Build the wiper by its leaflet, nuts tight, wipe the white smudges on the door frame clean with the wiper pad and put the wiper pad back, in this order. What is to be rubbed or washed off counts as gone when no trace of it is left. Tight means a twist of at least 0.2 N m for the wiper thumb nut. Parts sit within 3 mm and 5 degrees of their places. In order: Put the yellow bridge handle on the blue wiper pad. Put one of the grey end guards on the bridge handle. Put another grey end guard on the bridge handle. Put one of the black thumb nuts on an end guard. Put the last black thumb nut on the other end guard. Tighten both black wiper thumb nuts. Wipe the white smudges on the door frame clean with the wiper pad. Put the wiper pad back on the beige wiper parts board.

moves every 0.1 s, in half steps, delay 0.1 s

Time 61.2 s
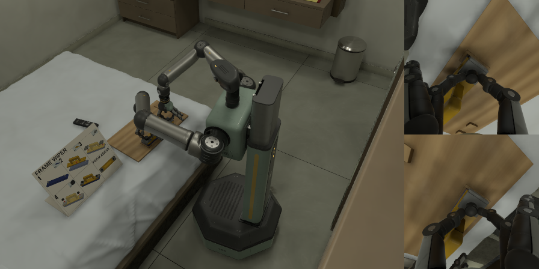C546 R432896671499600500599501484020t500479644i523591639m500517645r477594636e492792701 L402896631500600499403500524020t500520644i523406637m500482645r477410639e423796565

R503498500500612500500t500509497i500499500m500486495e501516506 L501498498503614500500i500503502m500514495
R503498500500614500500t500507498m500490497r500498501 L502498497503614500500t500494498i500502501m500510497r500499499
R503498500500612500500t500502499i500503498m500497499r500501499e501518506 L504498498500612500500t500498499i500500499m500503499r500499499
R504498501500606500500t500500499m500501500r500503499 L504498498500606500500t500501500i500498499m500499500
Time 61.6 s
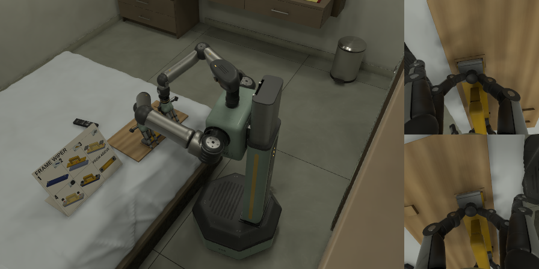C546 R432896671499600500554500416021t500479644i523585643m500518646r477588640e493796702 L402896631500600500454500589021t500521644i523412640m500482646r477414642e426790567

R504498501500574500500t500499500 L501498498500576500500r500497498
Rt500499500m500500499 Lm500499500e499508502
R502498497500466500500t500499500i500503498m500500499 L501498498502466501500t500501500
R501498496500414500500t500499500e492482490 L501498498500412500500m500499500
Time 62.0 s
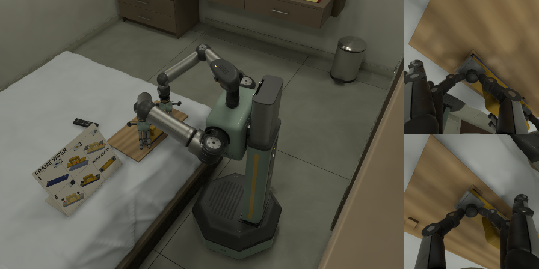C546 R432896671500600500525500403024t500477644i523586642m500520646r477591638e493798703 L403896631500600500485500599025t500522644i523409639m500480646r477416643e425790567

R500498497500392500500 L501498498500390500500
R500498497500388500500 L500498497500386500500
R500498497501388498500 L500498497500386500500
R500496497500388500500t500499500i500515488m500501501r500511491e491474484 L501498498500388500500i500488490m500499500r500484488e494526498
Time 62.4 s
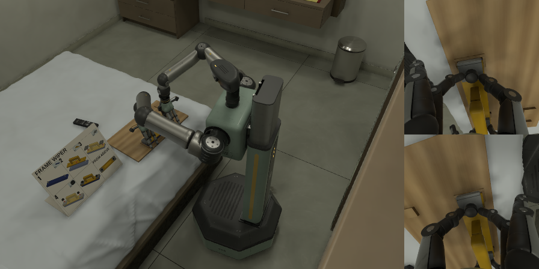C546 R432896671500600499582500443026t500476644i523586642m500520645r477591638e492793701 L403896631500600500423500564026t500523644i523409639m500479646r477416643e423796565

R501498498500386500500i500516487 L501500498500386500500m500501500r500482486
R501498498502392501500t500504499i500513490m500494499r500507494 L501498498500392500500t500496499i500491493m500507498r500485489
R501498498500428500500t500510497i500505496m500486495r500496503 L501498498500426500500t500498500i500494495m500499500r500490491e501508506
R500498500500464500500t500501501i500506494m500501501r500502498 L501498498500464500500t500498500i500497497m500504499r500494495
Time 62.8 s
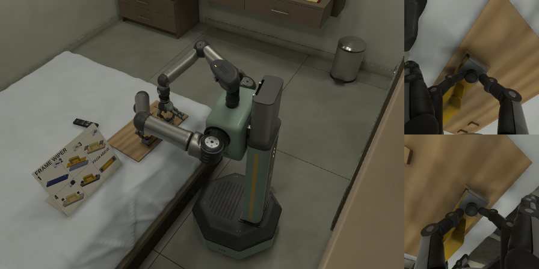C546 R432896671500600500598500519024t500477644i523597634m500519646r477600631e492788699 L403896631500600500401500489024t500522644i523400632m500480646r477403634e422800564

Rt500499501m500500501 L501498498500486500500t500494499i500501501m500511497r500499499e504494508
Rt500503500i500503497m500492498r500501499 Lt500489496i500505505m500518493r500503502
R501498498500500500500t500509497i500499501m500484494r500496504 Li500506505r500507505
Rt500505499i500496503m500491497r500494505 Lt500490496i500506505m500516494r500506505
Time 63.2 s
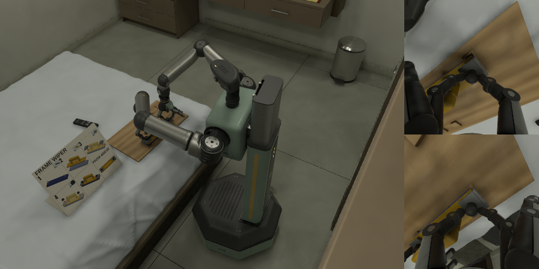C546 R432896671500600500596500528022t500478644i523597634m500519646r477600631e492788699 L403896631500600500402500479020t500520644i523401633m500482645r477403634e422799564

R500498497500508500500t500502499i500496503m500495498r500494505 L501498498500508500500t500491497i500506505m500514495r500507505
R501498498500546500500t500501500m500496499r500494505 L501500498500548500500t500492498i500507505r500507504
R500500500500588500500i500498502m500496499r500493505 L501500498500592500500m500514496r500506504
R500500500502608501500r500496503e500522507 L502500497500610500500r500506504
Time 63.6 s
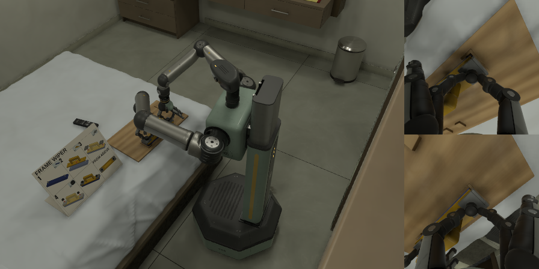C546 R432896671500600500600500505022t500478644i523593637m500519646r477594636e492791700 L402896631500600500400500504020t500520644i523409639m500482645r477411640e423797565

R503498500502612501500t500503499m500494498r500499501 L502500497502612501500i500504502m500513496r500507504
R503500500500614500500t500504499m500492498r500498501 L502500497502614501500t500493498i500504502m500511497r500504502
R503500500500614500500t500504499m500494498e501524508 L503500500500614500500t500495499i500502501m500507498r500501500e517470517
R504500501500612500500t500501500m500499500r500499501 L503500500500614500500t500498499i500498499m500502499r500497498
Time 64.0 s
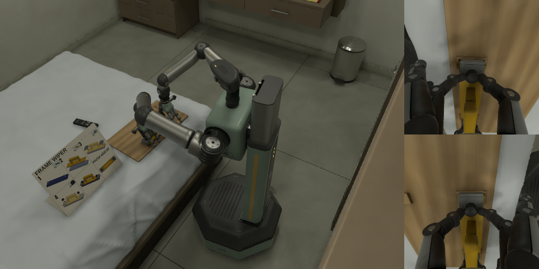C546 R432896671500600500570500429022t500478645i523590639m500518646r477590639e493795702 L402896631500600500437500577020t500521645i523414641m500483646r477417643e425790567

R504498501500606500500t500499500m500501500 L504500498500608500500t500500499m500499500e509488509
R503498500500574500500m500501500 L502502497500574500500t500501500e499506502
Rt500499500m500501500 Lm500499500e494516498
R501500498500468500500t500499500m500501500 L501498498500466500500t500501500m500499500r500499500
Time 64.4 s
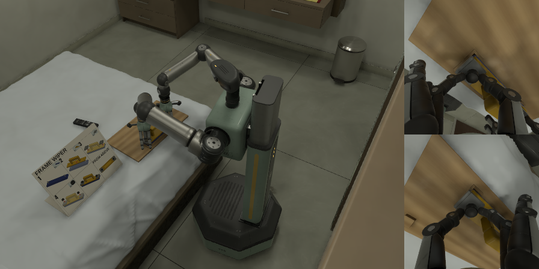C546 R432896671500600500514500401025t500477645i523590639m500520646r477590639e493798703 L403896631500600499496501600024t500523644i523411640m500481646r477415642e426789568

R500498497500416500500t500499500m500501500e494482491 L501498498500414500500t500501500m500498500
R500498497500392500500 L500498497500392500500t500501500
R500496497500388500500i500506496m500502500r500505496 L498498496500388500500m500499500
R501498498500386500500r500509493 L500498497500386500500
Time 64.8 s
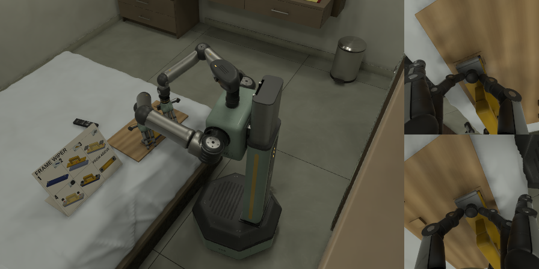C546 R432896671500600500568500427027t500476645i523590639m500521646r477590639e493794701 L403896631500600500439500579026t500524645i523411640m500480646r477414641e423795565

R500498497500386500500t500502500i500512490m500499500r500512490e492476487 L501498498500386500500t500499500i500486489r500484488e494526498
R501498498500388500500 L501498498499386502500
R498496499502394501500t500506499i500504496m500491498r500503498 L501498498499392502500t500495499i500490492m500507498r500489491e499516504
R501498498500428500500t500502500i500503498m500498500r500502498 L501500498500426500500t500491497i500503502m500514495r500499499
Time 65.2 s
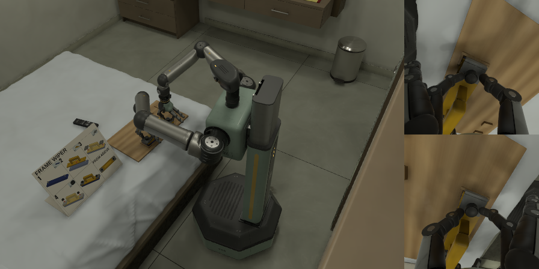C546 R432896671500600499600500502025t500477645i523601631m500521646r477601630e492789699 L403896631500600500400500506026t500523645i523401632m500479646r477401632e422800564

R501498498500470500500t500503499i500501500m500495499 Lt500488496m500519493r500506505e502498504
R500498500500534500500t500507498i500496503m500489497r500496503 L500498500500534500500i500506505m500516494r500506505
R500498500502586501500t500510497i500494505m500485495r500494505 L500498500500586500500t500490497i500507505m500517494r500506505
R503500500502608501500t500508497i500491507m500488495r500494505e501522508 L501498498500610500500i500507504r500507505
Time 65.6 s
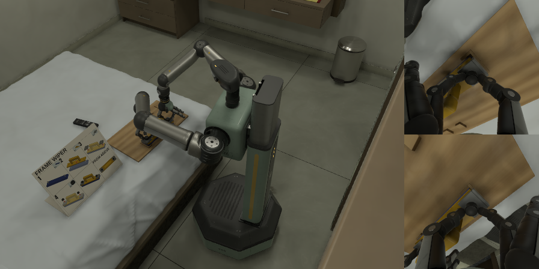C546 R432896671500600500600500505021t500479645i523599632m500518646r477600631e492791700 L402896631500600499400500503020t500520644i523405635m500482645r477405636e423797565

R503498500500612500500t500508498i500494504m500490497r500494505 L503498500502614501500i500507504r500506504
R504498501500612500500t500506498i500497502m500493498r500493505 L503498500502614501500i500507504m500515495r500504503
R504498501500612500500t500504499m500495499r500496503 L503496500500614500500t500493498m500511497
R506498502500614500500t500502499i500504498m500498499r500501499e501520506 L504496498500614500500t500497499i500499500m500504499r500499499
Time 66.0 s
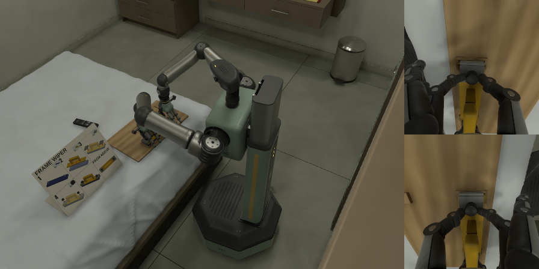C546 R432896671499600500563500422021t500479645i523587641m500518646r477592638e493796702 L402896631500600499446500584020t500520644i523414641m500482646r477410640e425791567

R507498500500606500500t500499500m500500499r500504497 L504498498501606498500t500501500i500496498m500500499r500498499
R506500499500574500500m500500499r500504497 L504498498501574498500m500500499e505494506
Rt500499500 Lt500501500m500500499e497510500
R501498498500466500500t500499500i500499501m500501500 L501500498500466500500t500501500m500500499
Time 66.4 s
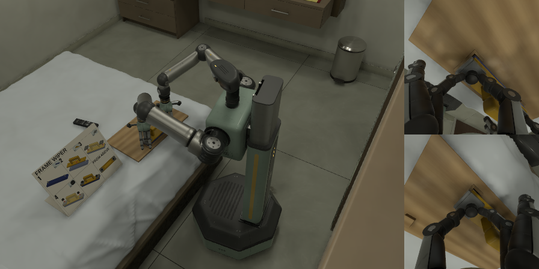C546 R432896671499600500514500401024t500478645i523591639m500519646r477595635e493798703 L403896631500600500497500600024t500522644i523411639m500480646r477411640e426788568

R501498498501414498500t500498500 L500498500500412500500t500501500
R500498497501392498500t500498500i500499501m500502500e492480490 L500498497499390502500
R500498497500388500500t500498500i500501499m500501500 L500498497499386502500m500501500
R500496497500386500500t500499500i500504497m500501500r500502499e494476488 L501498498500386500500
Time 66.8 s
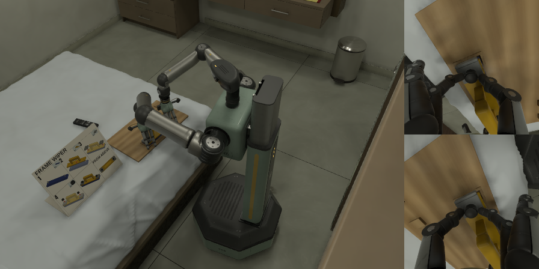C546 R432896671500600500568500427027t500476645i523590639m500521646r477596635e493795702 L403896631500600499439500579026t500523644i523411639m500479645r477410640e423795565

R500498497500386500500t500502500i500513490m500500501r500507494 L501498498500386500500t500500501i500487490m500497502r500487489e492528494
R500498497500388500500t500501500m500499500r500506495 L500498497500388500500t500499500m500499501
R500498500500394500500t500506498i500509492m500493498r500502498 L500498497500394500500t500495499i500492494m500506499r500490492
R500498500500426500500t500502500i500506495m500498500r500503497 L500500497500426500500t500490497i500504503m500515495r500497498e501510506
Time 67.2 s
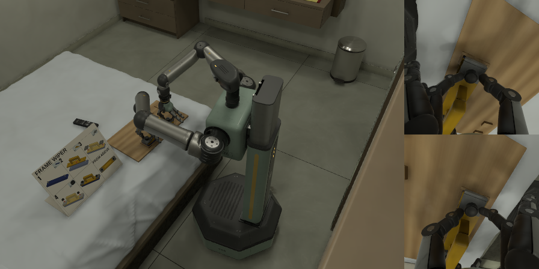C546 R432896671500600500600500503026t500476645i523599633m500521646r477600632e492790699 L403896631500600500400500506027t500522645i523400632m500478646r477404635e421801564

Rt500503499i500503497m500496499r500502498 Lt500488496m500519493r500503502
R501496498500534500500t500507498i500501499m500489496r500500499e498504499 L503498500500534500500i500506505r500506504e508478513
R503498500500586500500t500511496i500496503m500481493r500497502 L501498498500586500500t500489496i500507505r500506505e508482510
R501498498502608501500i500494505m500483494r500495504 L501498498500608500500t500490497i500507504m500515495r500507504
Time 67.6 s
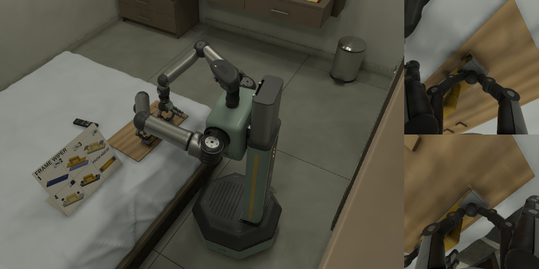C546 R432896671500600500600500506021t500479644i523598633m500518646r477597634e492790700 L402896631500600500400500503020t500519644i523406636m500482645r477407637e422797565

R503498500502614501500t500510497i500494504r500495503 L503498500500614500500i500507504m500514495r500507504
R503498500500612500500t500509497i500496503m500486495r500497502 L504496498502614501500t500491497i500507504m500513496r500507504
R504498498500614500500t500507498i500498501m500490497e499520504 L504498498502614501500t500493498m500510497
R504498498500614500500t500502499i500501499m500497499r500503498 L504498498500614500500t500498499i500499500m500504499r500499500
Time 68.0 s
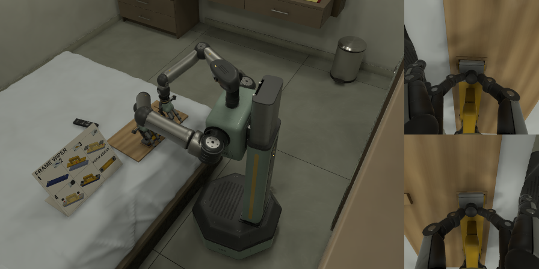C546 R432896671500600500571500429020t500479644i523591638m500517646r477588641e493795702 L402896631500600500436500577021t500520644i523414641m500481646r477414641e425792566

R506498499500606500500t500499500i500502499m500501500r500505497 L501498498500608500500t500501500i500496498m500500499r500496498
R503498500500574500500 L501498498500576500500m500499500
Rt500499500m500501500 Lt500501500
R501498498500466500500t500499500 L501498498501466498500t500501500m500499500e490522493
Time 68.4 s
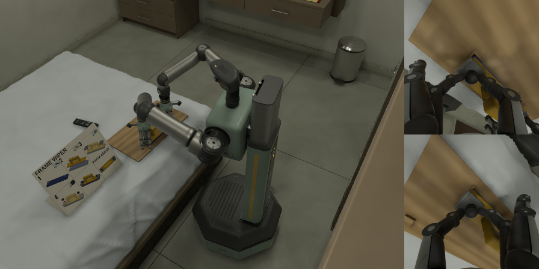C546 R432896671500600500514500401023t500478644i523590639m500519646r477591638e493799703 L403896631500600499497501600024t500521644i523412640m500480646r477411640e427788568

R501498498500414500500e494482491 L500498497502412501500
R500498497500392500500 L500500497500390500500
R500496497500388500500m500500499 L501498498500386500500
R500498497500388500500m500500499 L501498498500386500500
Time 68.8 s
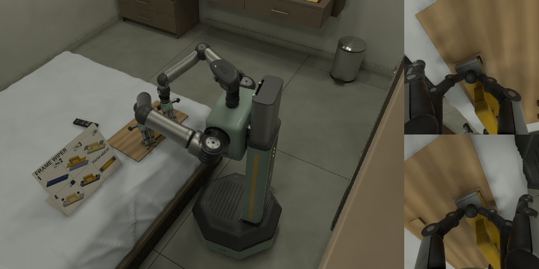C546 R432896671500600500568500427025t500477644i523591638m500520646r477592638e493795702 L403896631500600500439500579026t500522644i523411640m500479646r477411640e423795565

R500498497500386500500t500498501i500511491m500500501r500510491e490476486 L500498497500386500500i500486489m500498501r500486489e494524498
R501498498500388500500t500503499m500495499r500509492 L500500497500388500500t500499500i500486490m500501500r500487490
R500496500502394501500t500508498i500506495m500487496r500504497 L501498498500392500500t500495499i500491494m500508498r500492494
R500498500500428500500t500513496i500498501m500481493r500494505 L501498498500426500500t500491497i500504503m500516495r500503502
